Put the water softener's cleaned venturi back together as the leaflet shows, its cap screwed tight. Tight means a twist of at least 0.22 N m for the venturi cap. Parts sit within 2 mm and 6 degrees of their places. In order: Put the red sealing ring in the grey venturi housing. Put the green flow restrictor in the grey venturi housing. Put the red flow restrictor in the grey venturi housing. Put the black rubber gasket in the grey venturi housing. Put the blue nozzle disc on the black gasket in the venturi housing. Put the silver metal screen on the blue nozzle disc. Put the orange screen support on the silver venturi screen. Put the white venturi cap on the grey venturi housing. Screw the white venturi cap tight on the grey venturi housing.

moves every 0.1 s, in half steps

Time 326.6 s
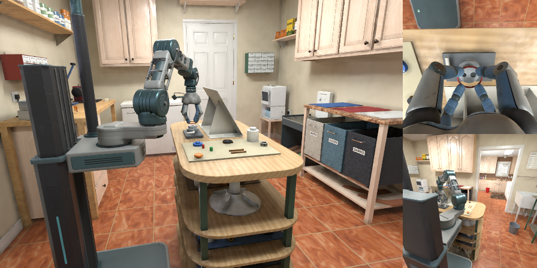C514 R485566594500600500558500581041t500470656i530500656m500530656r470500656e463476531

R502518496
R500516497
R500512500
R500510500
R500506500
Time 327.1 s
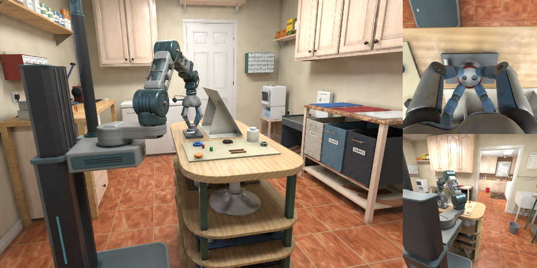C514 R486569594500600500558500581041t500470656i530500656m500530656r470500656e463476531

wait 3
R499506501
R497506500
R499506499
hold
R500504497
R501504499
hold
R503506500
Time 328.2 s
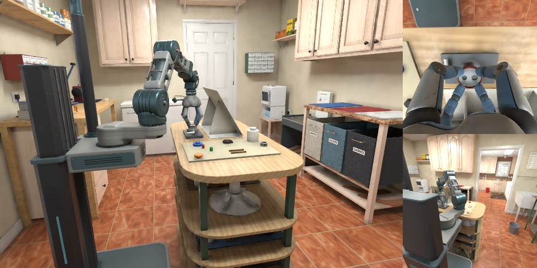C514 R486570594501600500558499581041t500470656i530500656m500530656r470500656e463476531

R501506501
R500504503
hold
R499498499
hold
hold
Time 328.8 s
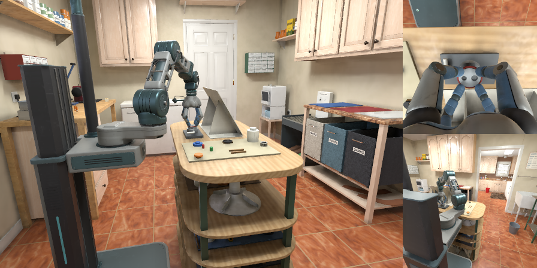C514 R486570594500600500558500581041t500470656i530500656m500530656r470500656e463477532

hold
Rt500503499i493500498m500494498r506500498
Rt500499500i499500499m500500499r501500499
Rt500494501i506500501m500506501r494500501
Rt500492501i508500501m500508501r492500501
Rt500494501
Rr496500501
R500504500
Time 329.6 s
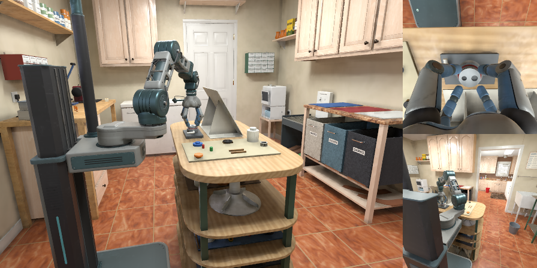C514 R486570594500600500558500581056t500462657i537500657m500537657r463500657e463477532

R500510500
R499514499
R500516497
R501512499
R500508500
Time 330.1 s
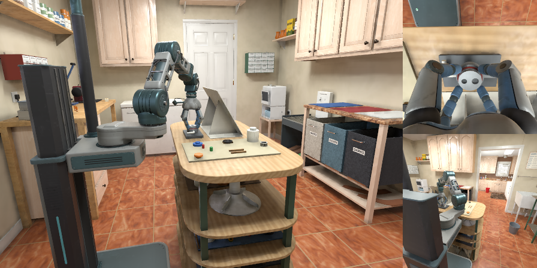C514 R486573594500600500558500581056t500462657i538500657m500537657r462500657e464478532

R500504500
hold
hold
R499470496
R498444483
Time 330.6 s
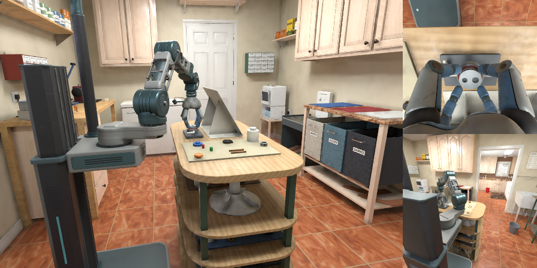C514 R486570594500600500558500581056t500462657i538500657m500537657r462500657e464477532

R496448442
R493474396500502500500
R494492369500504500500
R495500365499504501500
R505504367499504501500
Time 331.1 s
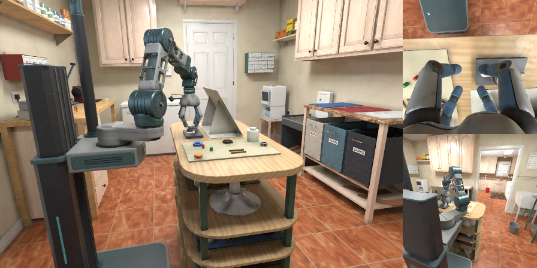C514 R485565565500600501560499580056t500462657i538500657m500537657r462500657e459468509

R516504368499504501500
R531504369499504501500
R543506374499504501500
R560506380499504501500
R569506385497504500500e502508451
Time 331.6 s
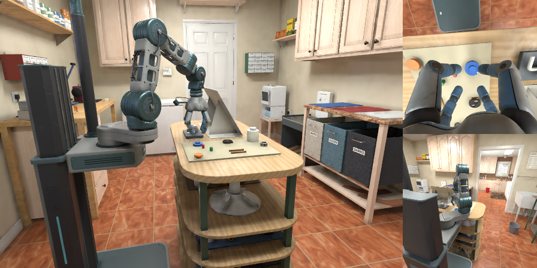C514 R496567532500600501563499578056t500462657i538500657m500537657r462500657e454464487

R573506392497504500500
R568508402500504500500
R551520431500504500500
R531532459
R514526482
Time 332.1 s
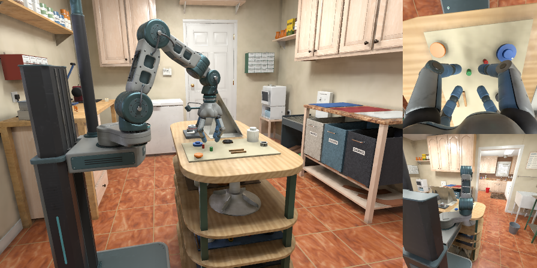C514 R509571514499600501565500576056t500462657i538500657m500537657r462500657e458467480

R506514495
R500504500
hold
hold
hold
R501508501t500505500i495500500m500495500r506500500
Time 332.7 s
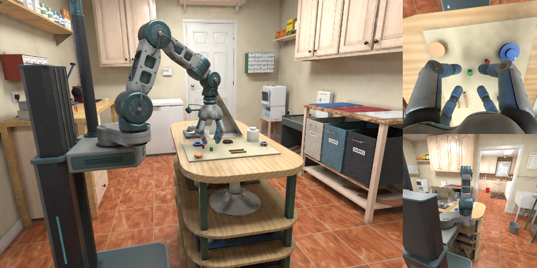C514 R509573513500600500565500576056t500462657i538500657m500537657r462500657e459467480

R501516501t500511500i489500500m500489500r512500500
R503526500t500511500i489500500m500489500r512500500
R503530500t500501500i498500500m500498500r502500500
R501532501t500504499i493500498m500493498r507500498
R499528501t500501500i499500500m500499500r502500500
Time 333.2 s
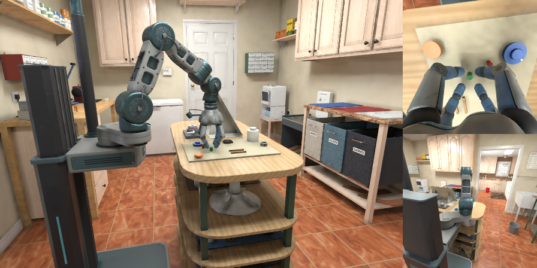C514 R510579513500600500565500576037t500472657i528500657m500528657r473500657e463469483

R500516500t500505499i494500498m500494498r507500498
R500506500t500506498i492500497m500492497r509500497
Rt500499500i501500500m500501500r500500501
Rt500501500i498500500m500498500r502500500
Rt500498501i503500502m500503502r497500501
Rt500502501i500500502m500500502r502500501
Rt500502501i499500502m500499502
